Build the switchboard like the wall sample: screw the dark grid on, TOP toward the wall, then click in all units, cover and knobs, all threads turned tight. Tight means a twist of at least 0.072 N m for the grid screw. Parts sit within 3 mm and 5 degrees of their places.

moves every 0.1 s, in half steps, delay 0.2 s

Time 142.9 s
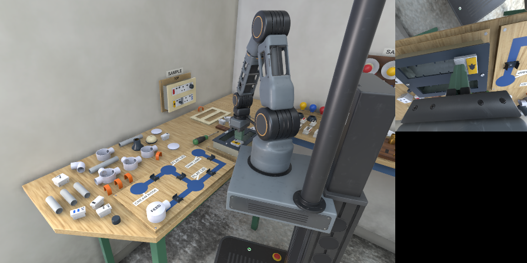C528 R553633497500600500436500423000e563507460

R466490502500500500540
R440492500500500500540
R418496496500500500540
R398500488500502500540
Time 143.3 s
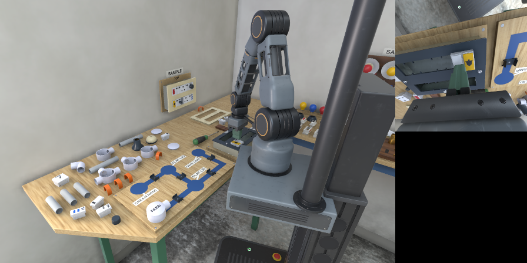C528 R550632497500600500436500423000e562507459

R384500478500504502540
R380500466500504502538
R384500456
R386500448498502502500
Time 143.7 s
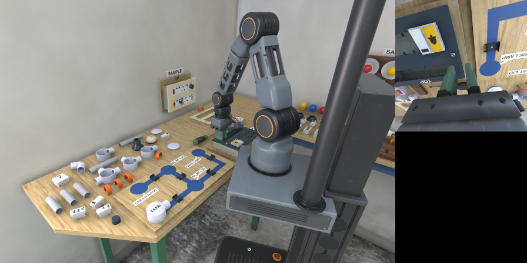C528 R525631494500600500435501424029e549509458

R390502440498504502500
R394500434500504502500
R396500428500504502500
R400500422
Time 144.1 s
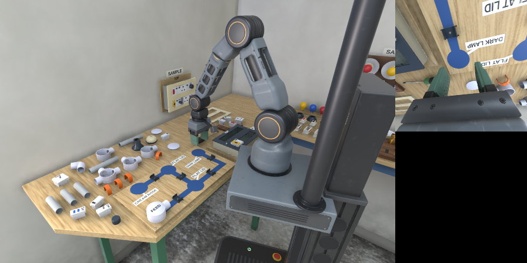C528 R500631482500600500433500426054e538512453

R404500418498504500500
R410500414
R414500410500504502500
R418500406500504502500
